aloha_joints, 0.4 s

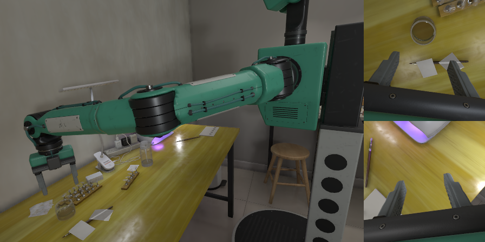R joints 48 45 -43 86 87 -64 -39, 706 -251 886, 34 62 -71, 88 -48 0, 60. L joints 80 67 -86 54 89 -84 -32, 596 720 882, -1 1 -100, -33 -95 -1, 76. Torso joints 601. Base. Camera -62 921 1234, 57 -77 -29, -81 -58 -7
[1.399, 1.173, -1.497, 0.938, 1.553, -1.465, -0.567, 0.69, 0.836, 0.788, -0.748, 1.500, 1.526, -1.120, -0.685, 0.54, 0.601, 0.000, 0.000, 0.000]

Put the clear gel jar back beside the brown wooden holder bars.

[1.411, 1.187, -1.490, 0.958, 1.549, -1.486, -0.561, 0.69, 0.836, 0.788, -0.748, 1.500, 1.526, -1.120, -0.684, 0.54, 0.601, 0.000, 0.000, 0.000]
